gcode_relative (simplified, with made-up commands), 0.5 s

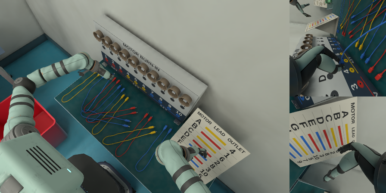R 459 -296 284, -10 -56 -82, 98 -18 0, 81, tips 13 -10 103, 18 89 104, 3 90 105. L 571 320 167, 57 3 -82, -4 100 1, 1, tips 16 -29 104, 14 -49 105, 5 -38 53. Base. Camera 227 -186 1075, 36 27 -89, 66 -75 4

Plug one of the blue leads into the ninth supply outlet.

T1 G91 G1 X0.0 Y-0.3 Z-0.1
T2 G91 G1 X-16.3 Y-76.7 Z90.0 A0.3 B0.0 C-0.2 S0.1
T2 M100 (thumb) -1.0 0.7 1.0
